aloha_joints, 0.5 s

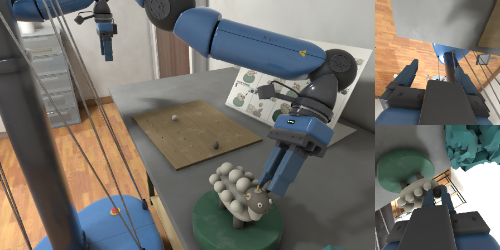R joints 43 33 43 -38 -98 -29, 324 -627 140, -65 -23 -73, -7 -93 36, 21. L joints 0 -40 142 0 -106 0, 177 216 201, -7 0 -100, 0 -100 0, 94. Torso joints 831. Base. Camera 59 -916 454, 32 82 -47, 92 -38 -4
[-0.004, -0.702, 2.481, -0.003, -1.850, 0.005, 1.00, 0.748, 0.579, 0.759, -0.663, -1.715, -0.514, 0.23, 0.831, 0.000, 0.000, 0.000]

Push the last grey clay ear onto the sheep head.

[0.001, -0.703, 2.481, -0.003, -1.849, 0.000, 1.00, 0.689, 0.588, 0.812, -0.616, -1.776, -0.495, 0.26, 0.831, 0.000, 0.000, 0.000]
